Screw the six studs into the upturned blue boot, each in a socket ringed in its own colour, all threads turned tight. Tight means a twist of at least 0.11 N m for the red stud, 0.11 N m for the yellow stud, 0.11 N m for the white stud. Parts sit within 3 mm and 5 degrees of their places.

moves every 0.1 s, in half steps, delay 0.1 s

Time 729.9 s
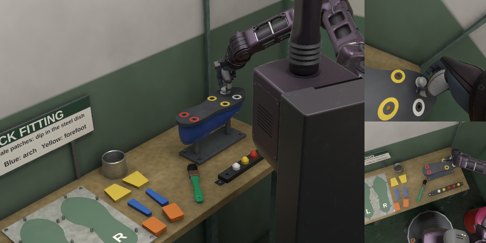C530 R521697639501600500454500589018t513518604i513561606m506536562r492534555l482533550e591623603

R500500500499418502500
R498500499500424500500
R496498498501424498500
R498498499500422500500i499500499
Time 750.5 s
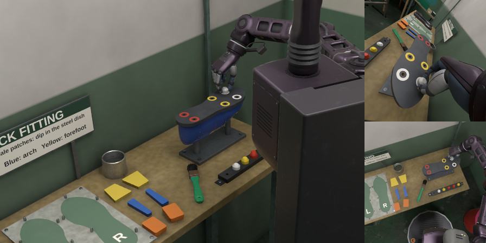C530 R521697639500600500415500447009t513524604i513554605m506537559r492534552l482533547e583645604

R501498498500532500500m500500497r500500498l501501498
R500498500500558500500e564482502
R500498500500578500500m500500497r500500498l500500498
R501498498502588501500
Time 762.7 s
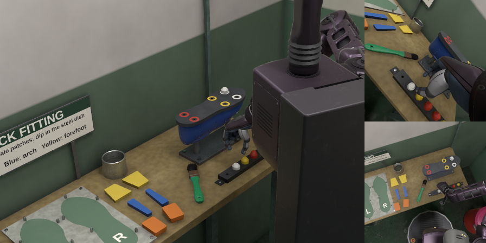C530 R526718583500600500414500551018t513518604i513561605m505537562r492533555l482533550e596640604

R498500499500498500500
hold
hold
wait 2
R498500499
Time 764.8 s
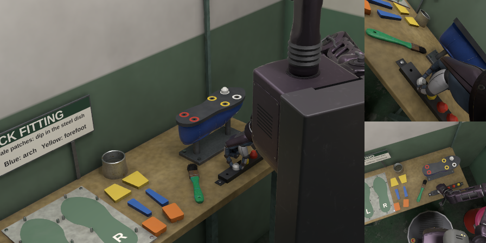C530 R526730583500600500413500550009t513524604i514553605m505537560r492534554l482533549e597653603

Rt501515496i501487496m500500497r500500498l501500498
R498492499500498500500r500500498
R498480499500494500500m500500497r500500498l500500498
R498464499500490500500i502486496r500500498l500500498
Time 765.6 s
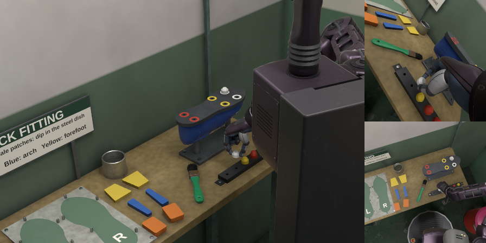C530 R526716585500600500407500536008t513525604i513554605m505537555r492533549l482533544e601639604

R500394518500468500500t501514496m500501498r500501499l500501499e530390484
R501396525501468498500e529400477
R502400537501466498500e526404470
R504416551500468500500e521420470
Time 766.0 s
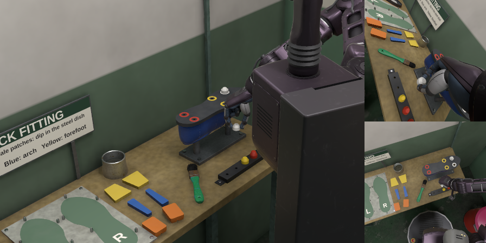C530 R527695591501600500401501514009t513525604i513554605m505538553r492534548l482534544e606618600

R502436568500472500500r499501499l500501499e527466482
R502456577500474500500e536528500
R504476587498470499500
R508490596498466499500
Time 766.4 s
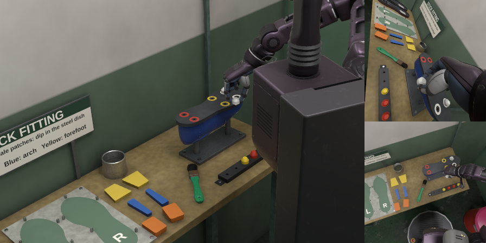C530 R527686604500600501400500498009t513525604i513554605m505538553r491535547l482535543e611615598

R508498593500468500500
R505500585500472500500
R503502571502476501500
R503504557502480501500
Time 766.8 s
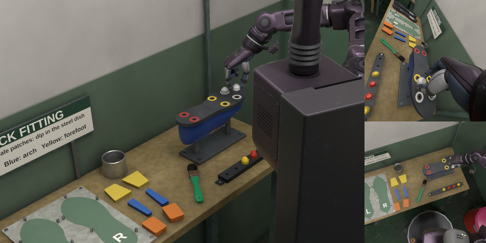C530 R529685624500600499403500475009t513525604i513554605m505538553r491535547l482535543e608630602

R504508538502486501500
R503512521501492498500
R501508507501496498500
hold
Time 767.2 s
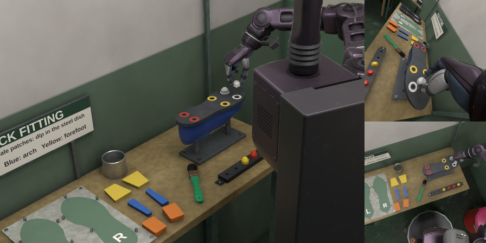C530 R530687630500600499405500469009t513525604i513554605m505538553r491535547l482535543e605633603

R498498499502500501500
hold
hold
R499506497500484500500e485502504
R499514497500468500500
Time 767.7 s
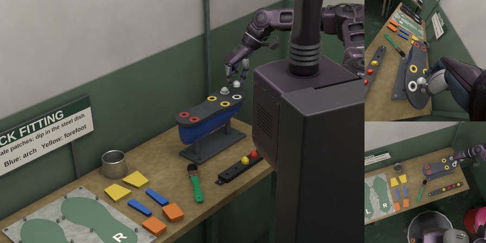C530 R530687630500600500405500468009t513525604i513554605m505538553r491535547l482535543e605634603

R499520497500460500500
R499524497500460500500
R499522497501464498500
R499520497501470498500
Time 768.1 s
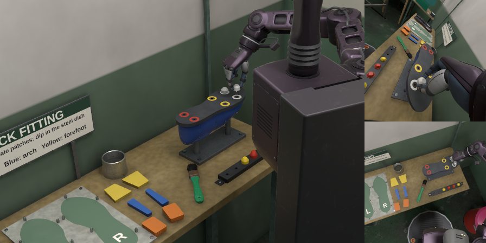C530 R530691630500600500415500447009t513525604i513554605m505538553r491535547l482535543e599637604

R497514496500482500500
R497512496
R499506497
R501504498
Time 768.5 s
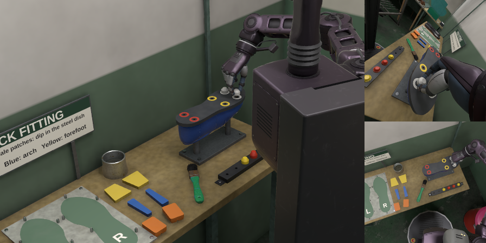C530 R530694630500600500424500435009t513525604i513554605m505538553r491535547l482535543e594640604

R499504497
R499506497
R499506497
R499504497
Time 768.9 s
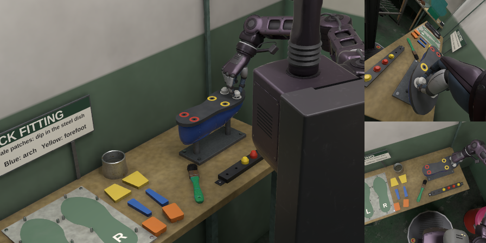C530 R530695630500600500424500435009t513524604i513554605m505538553r491535547l482535543e594641604

hold
hold
R499502497500512500500t499513496r500501500
R499502497500528500500e530490497
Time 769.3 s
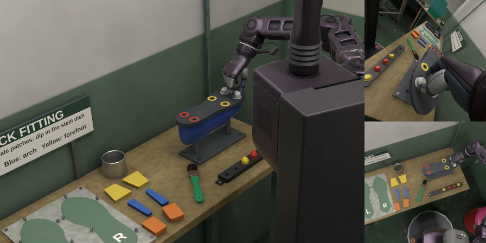C530 R530696630500600500423500436009t513524604i513554605m505538553r491535547l482535543e594641604

R499502497501554498500t499512496i502488496
R498502499501576498500t501512496
R498502499502590501500t502512497e562458488
R500502500502594501500i502489497
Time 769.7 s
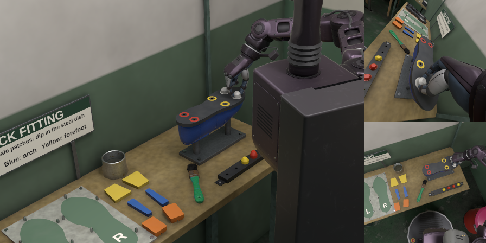C530 R530696630501600500404501471009t511524604i513553605m505538553r491536547l482535543e602638604

R500502500502588501500
R500502500500580500500e504432488
R498502499499570502500e489438490
R499502497499564502500e490458493
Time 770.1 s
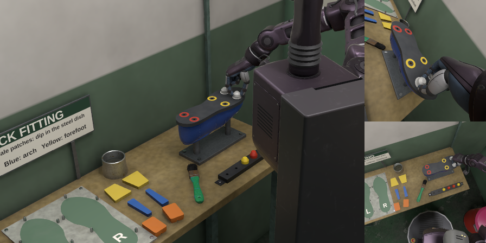C530 R530696630501600500406501534009t511524604i514553605m505538553r491536547l482535543e607623601

R500502496500566500500e500500500
R499502497501578498500e508536506
R498502499500592500500t505511497i501489496
R498502499502602501500
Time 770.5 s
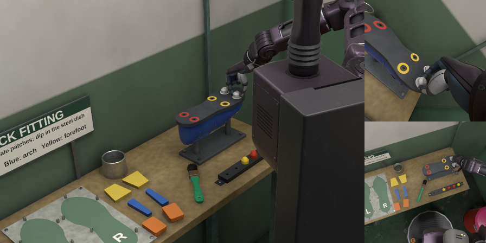C530 R530696630501600499435501576009t511525604i513554605m505538553r491536547l482535543e607625601

R498502499502608501500e438506512
R496500498503610499500e413486508
R497502496501610498500e389460499
R497502496501610498500e374442484
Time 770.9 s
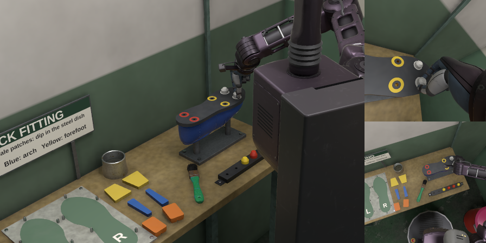C530 R530696630500600500494500600009t512524604i513554605m505538553r491536547l482535543e597625603

R498500499501608498500e375446474
R498500499501602498500e394472475
R498500499501584498500t501505499i500494499e421492479
R498500499501560498500t500501500i500499500
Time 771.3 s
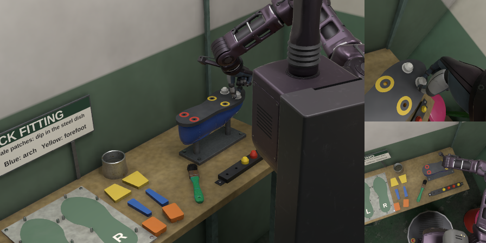C530 R530696630500600500561500579009t512525604i513554605m505538553r491536547l482535543e574616599

Rt500498500i500502500e473498491
R499500497500496500500t501496500i501504500
R499500497500464500500t501496500i500504500
R499500497500434500500m500500501r500500501l500500501
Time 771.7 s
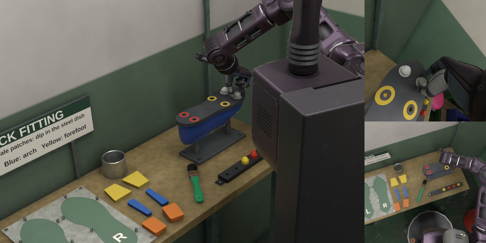C530 R530696630500600500567500574015t512521604i513558605m505538553r491536547l482535543e569615598

R501500498500412500500t501498500i500502500m500499504l500500502e566488510
R500498496500400500500m500498506r500498505l501498503e588502517
R500498496500392500500t500498500i500501500m500499506r500499503l501499504e614528523
R497498496499390502500m500500505l500499502e630556522
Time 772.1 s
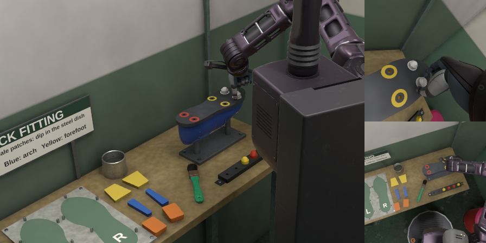C530 R530696630501600500516500599016t513519604i513560605m505536558r491534550l482533545e579614599

R500500500499392502500r500499503l500500501e622558511
R502500501502392501500l500500501
R501498498502398501500m500500501r500499503e572524493
R498498495500404500500m500500501l501500501
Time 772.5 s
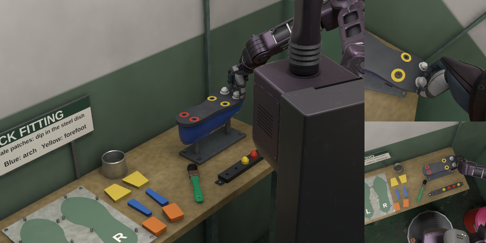C530 R530697630501600500445500583018t512518604i513561605m505537561r491533554l482533547e602623602

R498498499497412501500l500500501e527506495
R499498502499422502500r500500501l500500501e521520499
R499500502502426501500l500500501
R500500500502424501500l501500501
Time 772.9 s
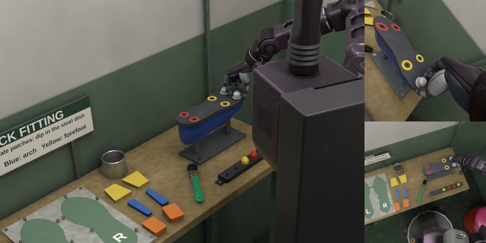C530 R530697630501600500406501533018t512518604i513561605m505537562r491533555l482533549e609627601

R499498497500420500500
R497498496500412500500l500500501
R496498496500408500500l500500501
R497500496499406502500e436534513
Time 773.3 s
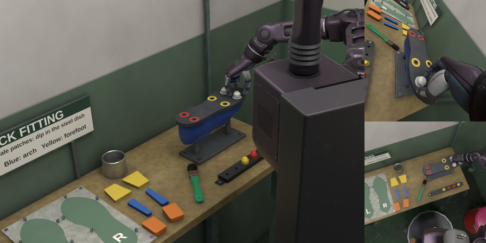C530 R530696630501600500403501476018t512518604i513561605m505537562r492533555l482533550e606640603

R497500496499418502500t500504500i500496500
R497498496502440501500
R500498496503468499500t500504500i500495500
R502498496501500498500t500504500i500495500e500490500
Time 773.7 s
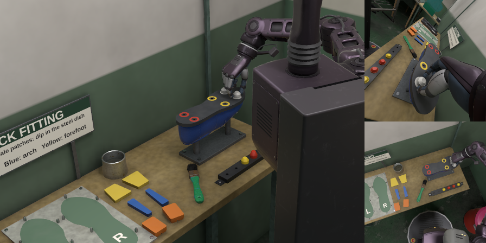C530 R530696630500600500422500438013t513521604i513557605m505537562r492533555l482533550e596642604

R501500498501532498500i500495500
R501500498500564500500t501500500i500499500
R501500498500584500500t501504499i500495498l500500499
R501500498500592500500t502509498i501491497m500500497r500500498l500500498e560460487
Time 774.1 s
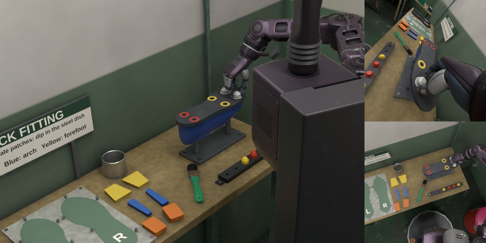C530 R530697630500600500407500462011t512522604i513555606m505537562r492533555l482533550e601640604

R498498499502592501500t501511497i501488496l501500498
R498498499502584501500i502489497r500500497l501500498
R499498497502578501500i502488497m500500497l501501498e489416490
R499498497500570500500i502489497r500500498e482428491
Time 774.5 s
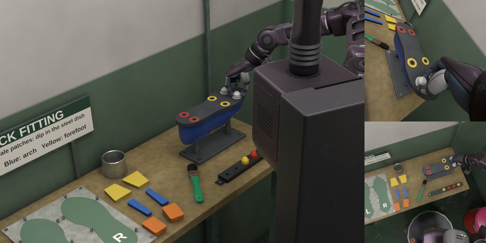C530 R530697630501600500402501522008t513524604i513554605m505537559r492533553l482533548e609630602

R498498495498566499500m500500497r500500498l500500498e493474496
R499498497498574499500t501508498i501490497m500500497r500500498l500500498
R501498498502588501500t503507499i501492498r500500498
R498498499502600501500t503508498i501490497m500500498r500500498l500500498
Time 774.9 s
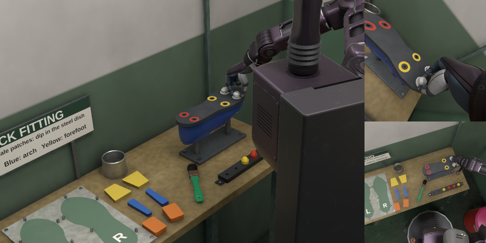C530 R530697630501600499429501571009t512524604i513554605m505537555r492533550l482534545e606623601

R498498499502608501500t502509498i501489497m500501498r500501498
R496498498502610501500t502510497i501488496l500501499e426502510
R497498496500612500500l500501499e404480504
R497498496501612498500t502511497i502489497r500501499e382452491
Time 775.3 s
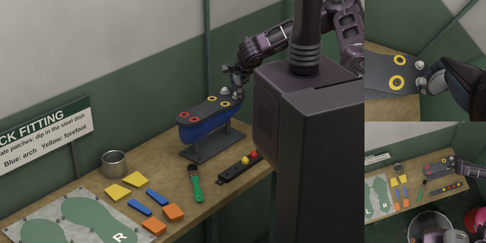C530 R530697630499600499496500600009t512524604i513553605m505538553r492534548l482535543e593624603

R497498496501610498500e373442477
R499496497501604498500e384456472
R499496497501594498500t502508498i501493498e407484476
R497498496499570497500t501502499i500498499
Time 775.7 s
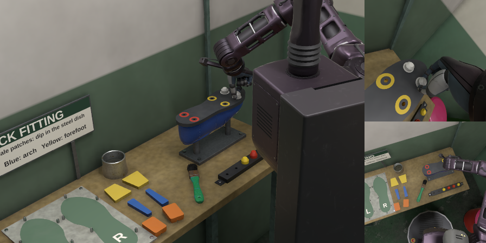C530 R530697630499600500555500583009t511524604i514553605m505538553r492535548l482535543e576616600

R497498496498546499500t500499500i499501500e462504490
Rt501497500i500503500
R497496496500508500500t501495500i500505500
Ri500504500
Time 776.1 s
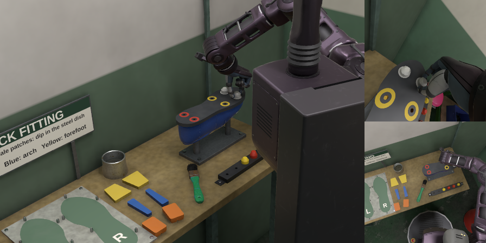C530 R530696630500600500576500565014t511520604i513557605m505538553r492535548l482535543e567616597

Ri500503500m500499503r500500502l500500501
Rt501499500i500502500m500499506r500499503l500499503
Rm500499506l501498504
R500500496m500500505r500499505l501499504
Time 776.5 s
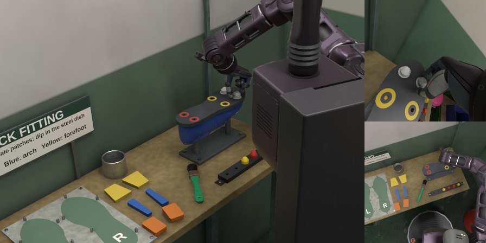C530 R530696630500600500576500565018t512518604i513560605m505537557r492534550l482534545e566616597

Rm500500504l500500503
R500500496r500501503l500500502
Rr500500502
Rl500500501
Rr500500501l500500501
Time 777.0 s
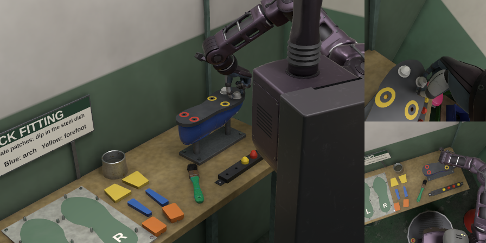C530 R530697630500600500576500565018t512518604i513561605m505536562r492533555l482533549e566617597

hold
R499498497500492500500
R499498497500480500500
R501498498500458500500
R501500498500432500500
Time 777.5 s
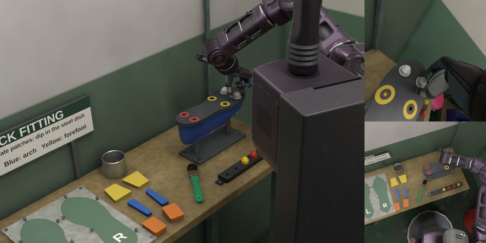C530 R530696630500600500566500575018t512518604i513561605m505536562r492534555l482533550e569615598

R502500496500410500500e566486510
R500498496500398500500e590500516
R500500496500392500500e618532523
R497500496499390502500e630562522
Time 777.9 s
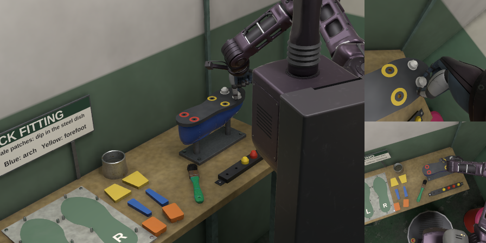C530 R530696630500600500514500599018t512518604i513561605m505536562r492534555l482533550e580614599

R500500500499392502500e620558510
R502498501500394500500
R499498497500398500500e571520493
R498500495500404500500
